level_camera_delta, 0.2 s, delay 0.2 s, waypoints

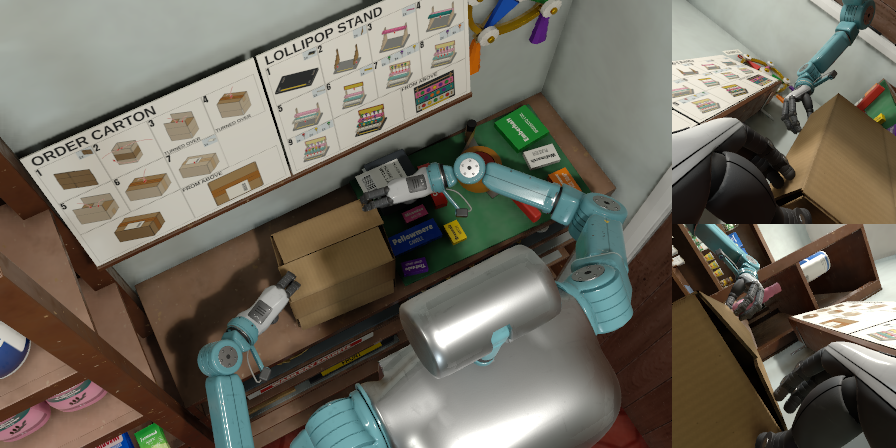R 16 1448 735, -66 75 7, -72 -60 -34, 34, tips 15 23 125, 21 73 126, 4 70 125. L -174 1450 528, 25 80 55, -53 58 -62, 32, tips 15 -23 124, 21 -69 125, 4 -72 125. Base. Camera 1648, -5 90 43, 100 5 0

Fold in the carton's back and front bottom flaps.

R488506498500500499496t500500500i500493499 L514504504499501500498t500501500i501502500m500503499 B500500500
